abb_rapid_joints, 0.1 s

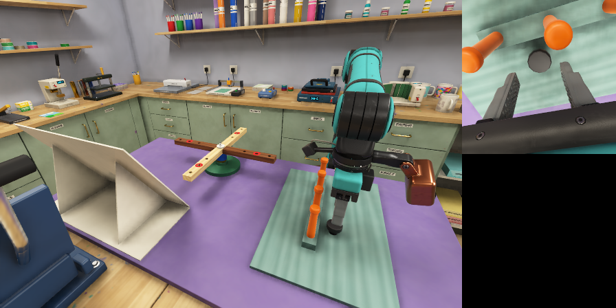R joints -7 18 78 0 84 -89, 837 94 79, 0 0 -100, -99 -11 0, 53. Camera 1284 119 440, -72 -51 -47, -56 83 -5
MoveAbsJ [-6.9,18.2,78.0,-0.1,83.7,-89.4], vmax, fine, tool0;
g_MoveTo 53.1;

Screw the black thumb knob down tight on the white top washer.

MoveAbsJ [-6.9,18.3,78.6,0.1,83.0,-89.6], vmax, fine, tool0;
